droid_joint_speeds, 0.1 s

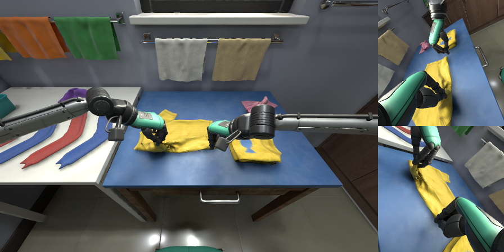R joints 113 55 -115 124 57 -44 49, 479 -94 809, -1 0 -100, 82 57 0, 0, tips 14 51 119, 24 49 125, 3 47 124, -13 51 122, -28 53 109. L joints 83 60 -77 116 87 -55 -12, 479 112 835, -1 1 -100, -43 90 1, 0, tips 12 -51 122, 21 -46 124, 7 -58 130, -13 -47 121, -28 -49 110. Torso joints 173. Base. Head 0 33. Camera 183 0 1217, 70 0 -71, 0 -100 0

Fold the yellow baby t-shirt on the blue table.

[-0.05, 0.05, -0.01, 0.11, -0.14, -0.04, 0.11, 1.00, -0.011, -0.010, -0.009, 0.000, 0.000, 0.000, 0.000, 0.000, 0.000, 0.000, 0.000, 0.000, 0.000, 0.000, 0.000, -0.06, 0.07, -0.02, 0.16, -0.11, 0.06, 0.10, 1.00, 0.000, 0.000, 0.000, 0.000, 0.000, 0.000, 0.000, 0.000, 0.000, 0.000, 0.000, 0.000, 0.000, 0.000, 0.000, 0.000, 0.000, 0.000, 0.00, 0.00, 0.00]
